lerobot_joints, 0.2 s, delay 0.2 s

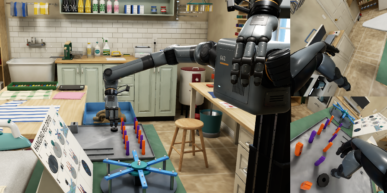R joints 19 84 -36 72 130 -73 -99, 446 -526 74, 1 1 -100, 24 97 1, 49, tips 17 14 123, 26 79 125, 6 79 124, -13 40 66. L joints 69 147 -38 144 108 -79 71, 361 397 480, -1 0 -100, -73 -69 0, 96, tips 17 13 122, 29 -106 123, 6 -107 125, -18 -107 121. Torso joints 802. Base. Camera 808 1005 605, -31 -92 -24, -95 32 2
{"right_j1.pos": 18.9, "right_j2.pos": 83.9, "right_j3.pos": -36.0, "right_j4.pos": 72.1, "right_j5.pos": 130.4, "right_j6.pos": -72.5, "right_j7.pos": -98.9, "right_grip.pos": 51, "right_thumb_x.pos": 17.0, "right_thumb_y.pos": 14.1, "right_thumb_z.pos": 123.4, "right_index_x.pos": 26.5, "right_index_y.pos": 79.0, "right_index_z.pos": 124.8, "right_middle_x.pos": 5.6, "right_middle_y.pos": 79.3, "right_middle_z.pos": 124.2, "right_ring_x.pos": -13.1, "right_ring_y.pos": 40.1, "right_ring_z.pos": 66.3, "left_j1.pos": 69.2, "left_j2.pos": 146.8, "left_j3.pos": -37.7, "left_j4.pos": 144.1, "left_j5.pos": 108.2, "left_j6.pos": -78.7, "left_j7.pos": 71.4, "left_grip.pos": 100, "left_thumb_x.pos": 16.9, "left_thumb_y.pos": 12.7, "left_thumb_z.pos": 122.0, "left_index_x.pos": 29.1, "left_index_y.pos": -106.0, "left_index_z.pos": 123.5, "left_middle_x.pos": 5.6, "left_middle_y.pos": -106.9, "left_middle_z.pos": 124.6, "left_ring_x.pos": -18.0, "left_ring_y.pos": -107.0, "left_ring_z.pos": 121.0, "t1.pos": 802.3, "forward.pos": 0.0, "left.pos": 0.0, "turn_left.pos": 0.0}

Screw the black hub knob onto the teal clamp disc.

{"right_j1.pos": 24.6, "right_j2.pos": 77.3, "right_j3.pos": -39.7, "right_j4.pos": 55.2, "right_j5.pos": 127.6, "right_j6.pos": -80.5, "right_j7.pos": -109.8, "right_grip.pos": 51, "right_thumb_x.pos": 16.9, "right_thumb_y.pos": 13.3, "right_thumb_z.pos": 123.9, "right_index_x.pos": 26.4, "right_index_y.pos": 79.2, "right_index_z.pos": 124.8, "right_middle_x.pos": 5.6, "right_middle_y.pos": 78.9, "right_middle_z.pos": 123.5, "right_ring_x.pos": -13.1, "right_ring_y.pos": 40.1, "right_ring_z.pos": 66.4, "left_j1.pos": 69.3, "left_j2.pos": 146.9, "left_j3.pos": -37.7, "left_j4.pos": 144.0, "left_j5.pos": 108.3, "left_j6.pos": -78.9, "left_j7.pos": 71.2, "left_grip.pos": 100, "left_thumb_x.pos": 16.9, "left_thumb_y.pos": 12.7, "left_thumb_z.pos": 122.0, "left_index_x.pos": 29.1, "left_index_y.pos": -106.0, "left_index_z.pos": 123.5, "left_middle_x.pos": 5.6, "left_middle_y.pos": -106.9, "left_middle_z.pos": 124.6, "left_ring_x.pos": -18.0, "left_ring_y.pos": -107.0, "left_ring_z.pos": 121.0, "t1.pos": 801.1, "forward.pos": 0.0, "left.pos": 0.0, "turn_left.pos": 0.0}
